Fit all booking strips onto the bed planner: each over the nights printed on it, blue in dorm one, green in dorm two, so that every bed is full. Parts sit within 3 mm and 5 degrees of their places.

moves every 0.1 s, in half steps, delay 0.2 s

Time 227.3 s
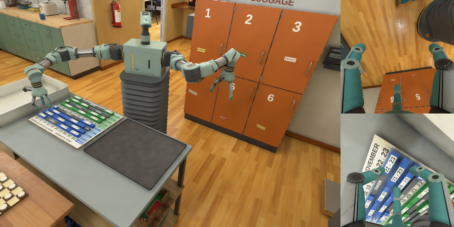C534 R300699557499600500551500586062t500461647i534520647m467519647e318632625 L597660559500600500402500521142t500582647i571459647m429459647e538615525

R545416576
R542420571
R537428561
R527446545
R519464530
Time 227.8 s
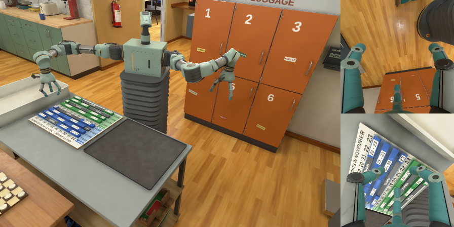C534 R309682573500600500551501586062t500461647i534520647m466519646e318628643 L597660559500600500402500521142t500582647i571459647m429459647e538615525

hold
R505492507
hold
hold
hold
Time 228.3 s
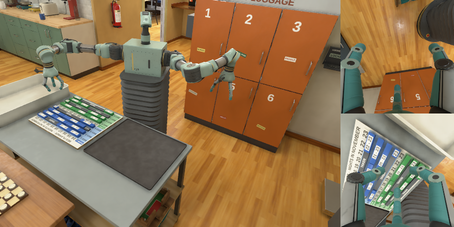C534 R312677576500600500551500586062t500461647i534520647m466519646e318628646 L597660559500600500402500521142t500582647i571459647m429459647e538615525

hold
hold
hold
hold
hold
